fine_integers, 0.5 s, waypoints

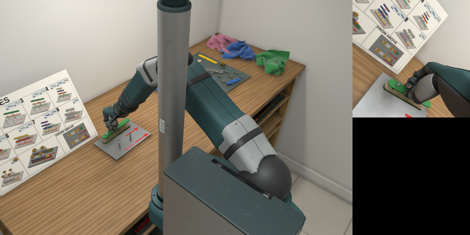R 140 677 59, 2 5 -100, 12 99 5, 1, tips 15 38 123, 23 54 125, 6 54 123. Base. Camera -413 -145 924, 58 50 -64, 67 -74 3
13996,67729,5926,1855,31158,806,89,1522,3833,12291,2301,5448,12511,563,5397,12282,0,0,0

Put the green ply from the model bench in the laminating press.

14028,67724,4833,2028,31201,850,0,1599,4420,12096,2263,4972,12346,564,5445,12330,-23,0,-12
